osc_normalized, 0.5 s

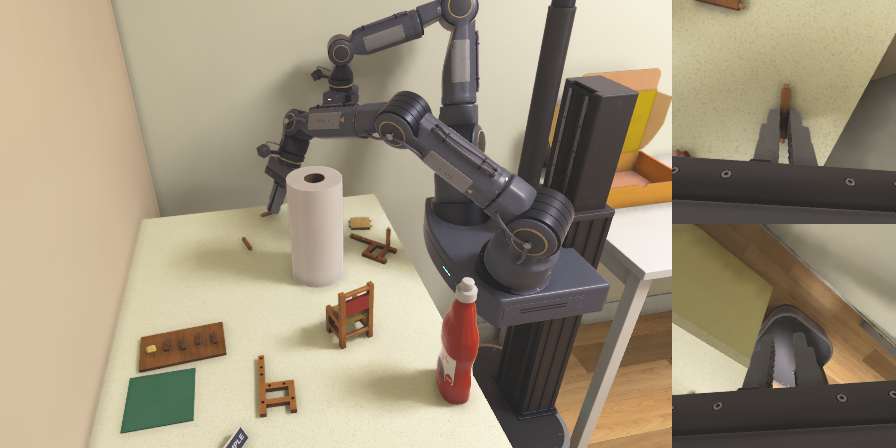R 345 -376 137, 0 0 -100, -72 -69 0, 18. L 565 -175 26, 39 17 -91, 41 -91 1, 8. Base. Camera 615 977 686, -15 -83 -53, -98 19 -2

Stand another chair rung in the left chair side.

[0.000, 0.000, 0.000, 0.000, 0.000, 0.000, 0.68, -0.337, 0.280, 0.328, -0.246, 0.006, 0.125, 0.99, 0.000, 0.000, 0.000]
